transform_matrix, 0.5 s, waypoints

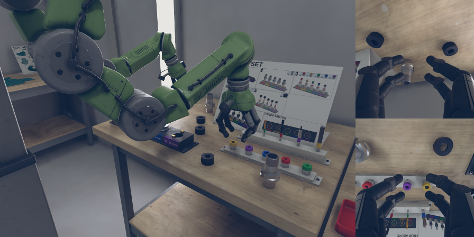R 439 -291 104, 14 2 -99, -6 100 1, 40, tips 18 -28 146, 18 28 147, -18 27 147, -18 -27 146. L 665 103 122, 38 -16 -91, 38 93 0, 39, tips 19 27 147, 18 -27 146, -18 -27 146, -18 27 146. Base. Camera -162 -595 425, 68 63 -38, 66 -75 -4
right matrix: -0.989 -0.055 0.139 0.439 -0.053 0.998 0.017 -0.291 -0.139 0.010 -0.990 0.104; gripper: 0.040; thumb: 0.018 -0.028 0.146; index: 0.018 0.028 0.147; middle: -0.018 0.027 0.147; ring: -0.018 -0.027 0.146
left matrix: -0.842 0.379 0.384 0.665 0.345 0.925 -0.158 0.103 -0.415 -0.001 -0.910 0.122; gripper: 0.039; thumb: 0.019 0.027 0.147; index: 0.018 -0.027 0.146; middle: -0.018 -0.027 0.146; ring: -0.018 0.027 0.146
base: 0.000 0.000 0.000

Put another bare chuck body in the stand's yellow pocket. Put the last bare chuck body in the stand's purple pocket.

right matrix: -0.963 0.233 0.132 0.408 0.231 0.972 -0.030 -0.421 -0.136 0.002 -0.991 0.132; gripper: 0.039
left matrix: -0.856 0.026 0.516 0.777 0.023 1.000 -0.013 0.036 -0.516 0.001 -0.856 0.137; index: 0.018 -0.027 0.147
